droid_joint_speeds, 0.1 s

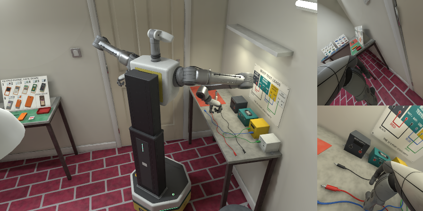R joints 59 62 -93 131 -143 104 -28, 391 -319 859, 4 -4 -100, 47 -88 6, 10, tips 17 32 122, 18 70 124, 7 47 80, -11 43 71. L joints 78 107 -117 142 -116 93 1, 204 499 982, 4 9 -100, 58 -81 -5, 15, tips 16 -29 122, 18 -73 124, 7 -47 80, -11 -43 71. Torso joints 791. Base. Camera -1066 -830 1894, 68 50 -53, 57 -82 -5

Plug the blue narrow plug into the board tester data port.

[0.13, -0.49, -0.09, -0.22, -0.22, -0.10, -0.41, 0.90, 0.000, 0.000, 0.000, 0.000, 0.000, 0.000, 0.000, 0.000, 0.000, 0.000, 0.000, 0.000, 0.00, 0.00, 0.00, 0.00, 0.00, 0.00, 0.00, 0.86, 0.000, 0.000, 0.000, 0.000, 0.000, 0.000, 0.000, 0.000, 0.000, 0.000, 0.000, 0.000, 0.000, 0.000, 0.000, 0.00]
